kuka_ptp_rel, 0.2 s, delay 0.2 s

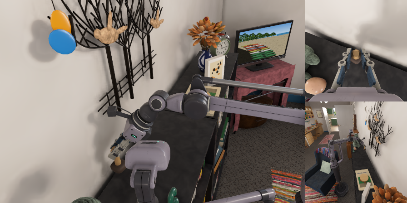R joints -52 10 85 13 50 161, 334 493 136, 26 61 -75, 92 -40 -1, 26. Camera -205 515 639, 80 -25 -54, -36 -93 -10

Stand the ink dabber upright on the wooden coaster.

PTP_REL {A1 1.28, A2 -1.25, A3 -0.02, A4 -0.60, A5 -0.14, A6 0.93}
GRIP(12.4)
